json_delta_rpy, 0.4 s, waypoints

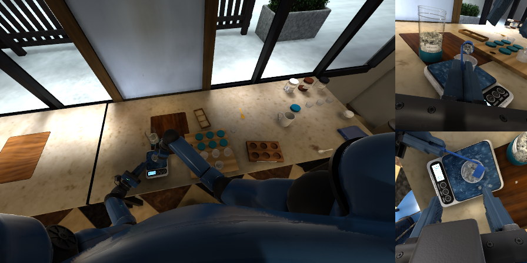R 460 139 159, 7 41 -91, 98 -17 0, 66. L 445 254 91, 75 -66 -6, -66 -75 0, 6. Base. Head -10 57. Camera 98 -13 922, 53 -10 -84, -18 -98 0

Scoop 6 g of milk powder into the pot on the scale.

{"right": {"position": {"x": 0.2, "y": 0.2, "z": -0.1}}, "left": {"position": {"x": 1.3, "y": -1.0, "z": 8.5}, "rotation": {"roll": 3.6, "pitch": 3.5, "yaw": -0.4}, "grip": 0.00}, "head": {"pan": 0.0, "tilt": -0.1}}
